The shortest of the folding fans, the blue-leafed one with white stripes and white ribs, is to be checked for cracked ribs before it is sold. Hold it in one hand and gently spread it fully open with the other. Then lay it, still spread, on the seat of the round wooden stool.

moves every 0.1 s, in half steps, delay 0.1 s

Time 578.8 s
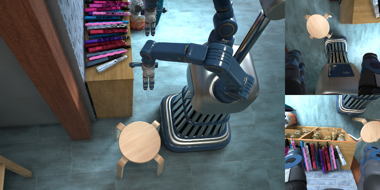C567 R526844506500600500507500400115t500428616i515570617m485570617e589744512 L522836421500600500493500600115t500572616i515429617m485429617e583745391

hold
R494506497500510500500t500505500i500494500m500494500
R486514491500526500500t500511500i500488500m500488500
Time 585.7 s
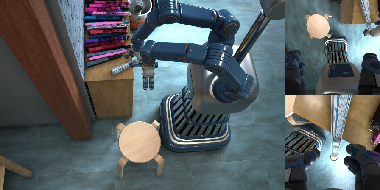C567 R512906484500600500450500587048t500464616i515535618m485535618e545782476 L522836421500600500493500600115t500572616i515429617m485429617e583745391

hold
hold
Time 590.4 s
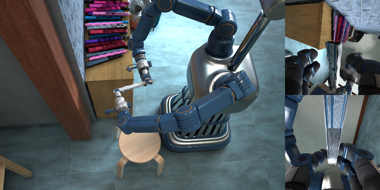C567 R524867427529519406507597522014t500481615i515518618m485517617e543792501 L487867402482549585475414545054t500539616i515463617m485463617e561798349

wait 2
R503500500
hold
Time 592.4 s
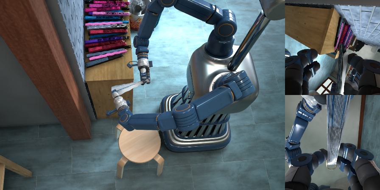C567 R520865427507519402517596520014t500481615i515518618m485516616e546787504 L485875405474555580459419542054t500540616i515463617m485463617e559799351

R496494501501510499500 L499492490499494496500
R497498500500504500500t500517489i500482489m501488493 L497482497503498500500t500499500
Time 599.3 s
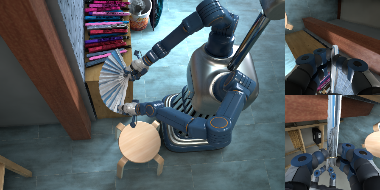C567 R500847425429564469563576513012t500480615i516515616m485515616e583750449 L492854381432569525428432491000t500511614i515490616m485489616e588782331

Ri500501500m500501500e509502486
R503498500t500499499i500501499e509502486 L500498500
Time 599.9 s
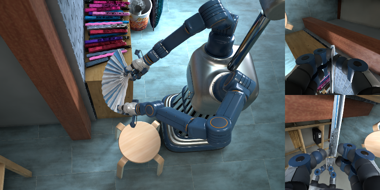C567 R500846426429564469563576513018t500477616i515518616m485517616e586749446 L492854381432569525428432491000t500511614i515490616m485489616e588782331

R533464533t500491500i500513501m500512501e543472517 L521554464496504520500
R533456551i500507501e547468528 L529576449494508529500
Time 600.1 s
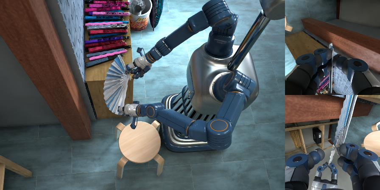C567 R503843427429564469563576513026t500473615i515522616m485521616e590747447 L492856380431568525429430492000t500511614i515491615m485489616e589787328

R530458557t500499501e543470532 L534588439493508536500
R522466550e530474535 L535590438493508536500
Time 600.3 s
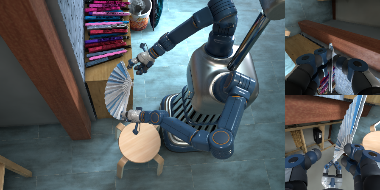C567 R508838433429564469563577513041t500467615i515531617m485529617e595743450 L495865374424560526437422496000t500511614i515491615m485489616e596802320

R513480535 L534592439492506532500
Rt500501500 L532594441492506529500
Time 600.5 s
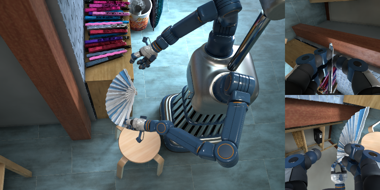C567 R510834439429564469563577513042t500466616i515532617m485531617e599740454 L499875367417550527448414500000t500511614i516491615m485489617e606821316

L531596442495506527500
L532598443495504524500
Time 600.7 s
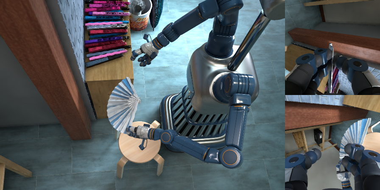C567 R511833441429564469563576513042t500466616i515532617m485531617e600739456 L502885360413541527458409503000t500511614i516491615m485489617e617837316

L531598445495502518500
R501498501 L529598446495500513500
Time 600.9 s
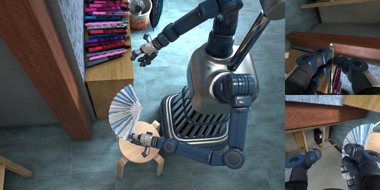C567 R511833440429564469563576513042t500467616i515532617m485531617e600740456 L505894355411535528465407505000t500511614i516491615m485489617e625850320

L529598449497498508500
L528600450
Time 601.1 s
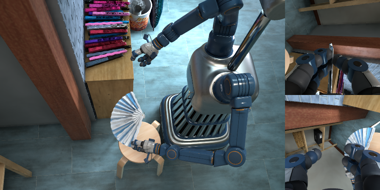C567 R511833440429564469563576513042t500467616i515532617m485531617e600739456 L508904349409530528471405507000t500511614i516491615m485489616e629860325

L525602453501496501500
L522604458500494500500
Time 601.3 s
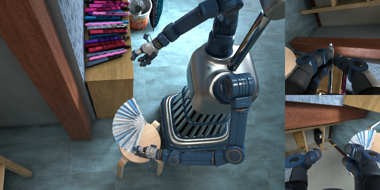C567 R511833440429564469563576513042t500467616i515532617m485531617e600739456 L512918342408528527473404508000t500511614i516491615m485489617e630867330

L518594467500494500500
R500500500 L514576477
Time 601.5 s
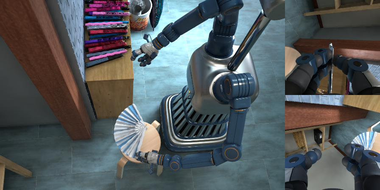C567 R511833440429564469563576513042t500467616i515532617m485531617e600739456 L514930337407527525474404507000t500511614i516491615m485489617e628872335

L509548486501496499500i499504498
L503518494
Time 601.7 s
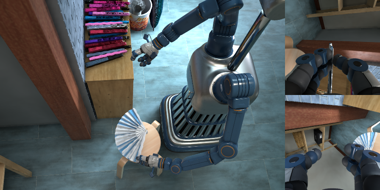C567 R511833440429564469563576513042t500467616i515532617m485531617e600739456 L516937335407527524474404507000t500511614i516491615m485489617e625876339

hold
hold
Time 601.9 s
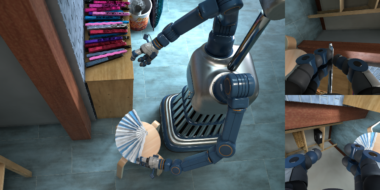C567 R511833440429564469563576513042t500467616i515532617m485531617e600739456 L516941334407527523473404506000t500511614i515491615m485489617e624877340

L500500500
R500504500 L500504500
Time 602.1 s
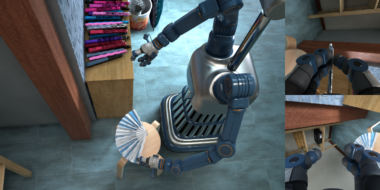C567 R511833440429564469563576513042t500467616i515532617m485531617e600739456 L516941334407528523473404506000t500511614i515491615m485489616e624877340

R500512500e501514501 L500512500e497508494
R501526501e503528503 L500526500e499524493
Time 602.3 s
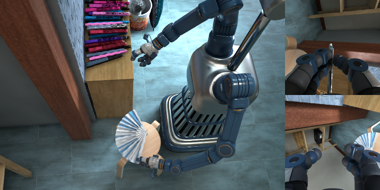C567 R511833440429564469563576513042t500467616i515532617m485531617e599740455 L516941334407528523473404506000t500511614i515491615m485489616e624877340

R501538501e503538503 L500538500e500538497
R500546500e497544494 L500546500e497544503
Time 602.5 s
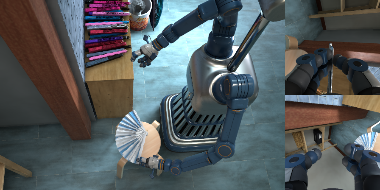C567 R511836441429564469563576513042t500467616i515532617m485531617e600743455 L516944334407528523473404506000t500511614i515491615m485489616e624880340

R500552500e493548490 L500552500e491546505
R500548500e496544493 L500548500e494544503
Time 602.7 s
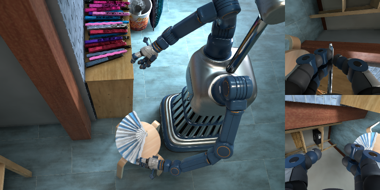C567 R511841441429564469563576513042t500467616i515532617m485531617e599748455 L516949334407528523473404506000t500511614i515491615m485489616e623885340

R500542500e500542500 L500540500e500542500
R503538500e503540503 L501538499e501542499
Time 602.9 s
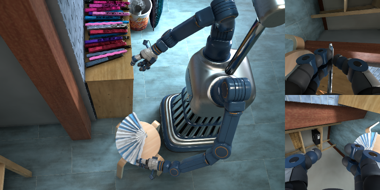C567 R511847440429564469563576513042t500467616i515532617m485531617e599753454 L516955334407528523473404506000t500511614i515491615m485489616e623890340

R501540499e501540501 L501540499e501542499
R500540500e501540501 L500540500e500542500
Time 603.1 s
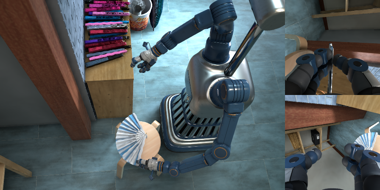C567 R511851441429564469563576513042t500467616i515532617m485531617e599757454 L516959334407528523473404506000t500511614i515491615m485489616e623894340

R500542500e499542499 L500542500e499542501
R500540500e500540500 L500538500e500540500
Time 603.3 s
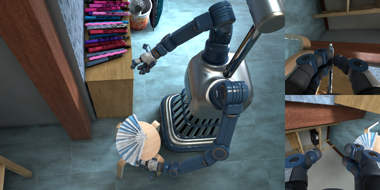C567 R511856440429564469563576513042t500467616i515532617m485531617e599762454 L516964334407528523473404506000t500511614i515491615m485489617e623899340

R500538500e501540501 L500538500e501540499
R501538501e503540503 L500540500e501540499
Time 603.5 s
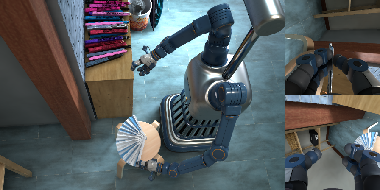C567 R511861440429564469563576513042t500467616i515532617m485531617e599766454 L516968334407528523473404506000t500511614i515491615m485489616e623903341

R501540501e501540501 L501540501e500542500
R500536500e501538504 L501534501e503538497
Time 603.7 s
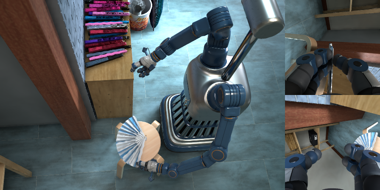C567 R511865440429564469563576513042t500467616i515532617m485531617e599771454 L516973334407528523473404506000t500511614i515491615m485489616e623908340

R500526500e507532513 L500524500e509532492
Re507516510 L500512500e506518495
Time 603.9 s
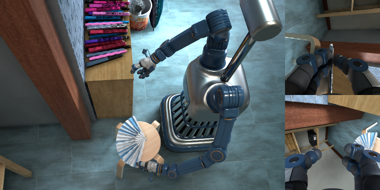C567 R511868441429564469563576513042t500467616i515532617m485531617e599775454 L516976334407528523473404506000t500511614i515491615m485489616e623912340

L501502499e501504499
hold
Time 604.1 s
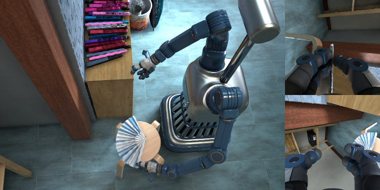C567 R511871441429564469563576513042t500467616i515532617m485531617e600777456 L516978334407528523473404506000t500511614i515491615m485489616e624914339

hold
hold
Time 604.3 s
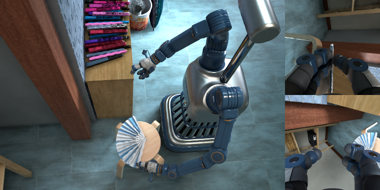C567 R511870441429564469563577513042t500467616i515532617m485531617e600777456 L516978334407528523473404506000t500511614i515491615m485489616e624914339

L500518500497502494500
L499536499496502487500
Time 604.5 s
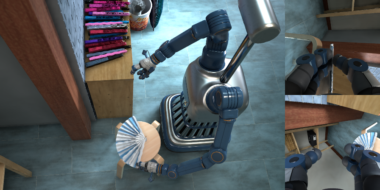C567 R511870441429564469563576513042t500467616i515532617m485531617e600777456 L516978334407528523473404506000t500511614i515491615m485489616e624914340

L499538499
L499530499499500496500
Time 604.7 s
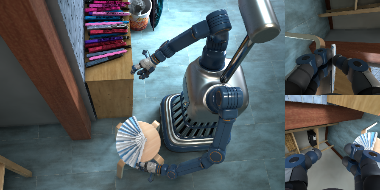C567 R511870441429564469563576513042t500467616i515532617m485531617e600777456 L516982334408532523469405508000t500511614i515491615m485489616e621914339

L500528500
L500526500i500506496
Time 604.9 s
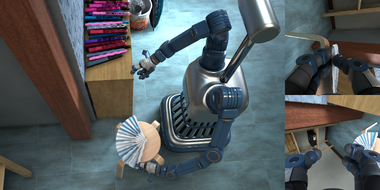C567 R511870441429564469563576513042t500467616i515532617m485531617e600777456 L516985334409533523468406508000t500511614i515490616m485490616e619915341

L500524500e478502509
L500516500e481500503
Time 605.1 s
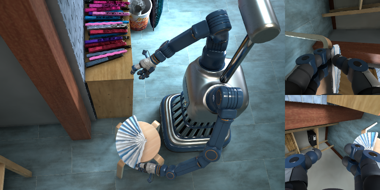C567 R511870441429564469563576513042t500467616i515532617m485531617e600777456 L516988333409534523467406508000t500511614i515490616m485490616e616916343

L500508500e491500502
hold
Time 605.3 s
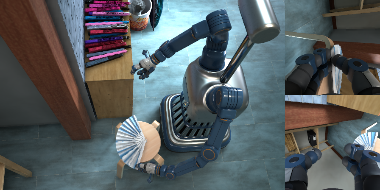C567 R511870441429564469563576513042t500467616i515532617m485531617e600777456 L516990334409534523467406508000t500511614i515490616m485490616e614916343

hold
hold
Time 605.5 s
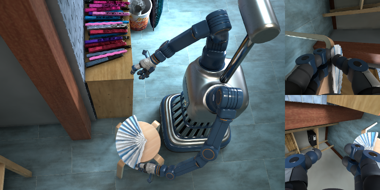C567 R511870441429564469563576513042t500467616i515532617m485531617e600777456 L516991334409534523467406508000t500511614i515489616m485490616e614916343

L501502499t500497499i500504498m500502499
Lt500500501i500501500m500501500
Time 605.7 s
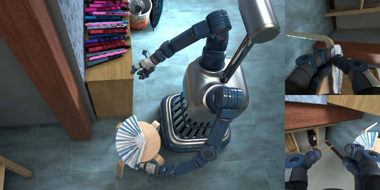C567 R511870441429564469563576513042t500467616i515532617m485531617e600777456 L516991334409534523467406508000t500511614i515489616m485490616e614916343

L499502499t500501500i500499500m500499500
Lt500502500i500499500m500498500
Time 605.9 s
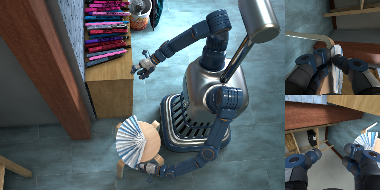C567 R511870441429564469563576513042t500467616i515532617m485531617e600777456 L516991333409534523467406508000t500511615i515489617m485489617e614916343

Lt500503499i500498499m500498499
L503500500t500503499i500498499m500497499
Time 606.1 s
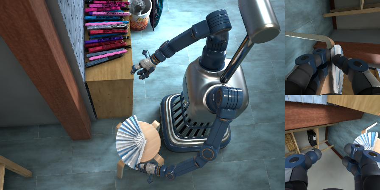C567 R511870441429564469563576513042t500467616i515532617m485531617e600777456 L516991333409534523467406508002t500512615i515488617m485488617e613916344

L510500496t500511500i500490499m500491500e506494492
L519500491t500511501i500490501m500489501e510492488
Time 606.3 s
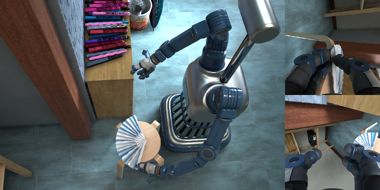C567 R511870441429564469563576513042t500467616i515532617m485531617e600777456 L516991333409534523467406508004t500514614i515487616m485488616e613916344

L526498484i500491501e519492488
L532496482t500506501e526494490
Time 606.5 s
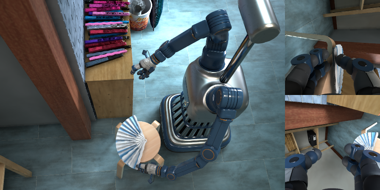C567 R511870441429564469563576513042t500467616i515532617m485531617e600777456 L518991332409534523467406508015t500520615i515482616m485483616e614915342

L535488482i500497501m500496501e536488483
L535474482e546480474
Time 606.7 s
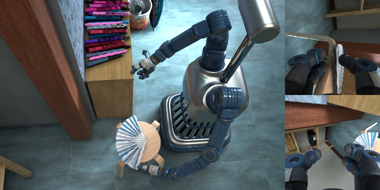C567 R511870441429564469563576513042t500467616i515532617m485531617e600777456 L521991330409534523467406508023t500524615i515478617m485478617e617915341

L529448484e561466463
L520424490i500499500e566452456
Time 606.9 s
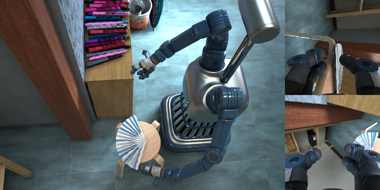C567 R511870441429564469563576513042t500467616i515532617m485531617e600777456 L524989329409534523467406508026t500525616i515477617m485477617e622913338

L516412491500500500500
L514414492
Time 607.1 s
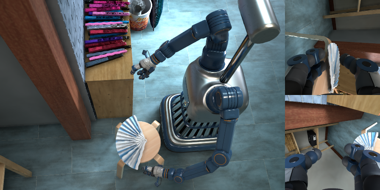C567 R511870441429564469563576513042t500467616i515532617m485531617e600777456 L527980327409534523467406508027t500526616i515477617m485476617e629908333

L513428493
L510444496
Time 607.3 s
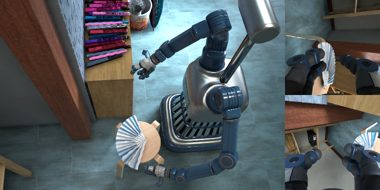C567 R511870441429564469563576513042t500467616i515532617m485531617e600777456 L529973326409534523467406508027t500526616i515476617m485476617e635902329

L504468499
hold
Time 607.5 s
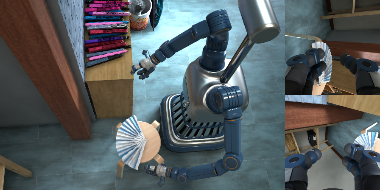C567 R511870441429564469563576513042t500467616i515532617m485531617e600777456 L530965326409534523467406508027t500526616i515476617m485476617e638897326

hold
hold
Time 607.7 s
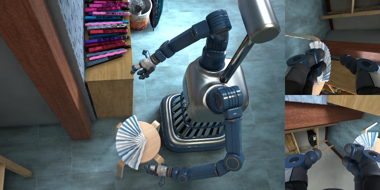C567 R511870441429564469563576513042t500467616i515532617m485531617e600777456 L530963326409534523467406508027t500526616i515476617m484476617e639896326

hold
hold
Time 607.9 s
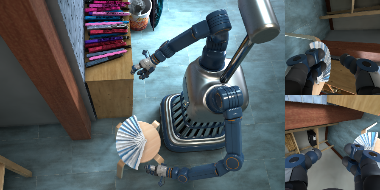C567 R511870441429564469563576513042t500467616i515532617m485531617e600777456 L530963325409534523467406508027t500526616i515476617m484476617e639897326

hold
hold
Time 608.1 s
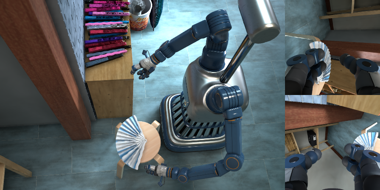C567 R511870441429564469563576513042t500467616i515532617m485531617e600777456 L530963325409534523467406508027t500526616i515476617m484476617e639897326

hold
hold
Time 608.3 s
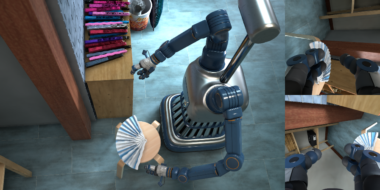C567 R511870441429564469563576513042t500467616i515532617m485531617e600777456 L530963326409534523467406508027t500526616i515476617m485476617e639897326

done
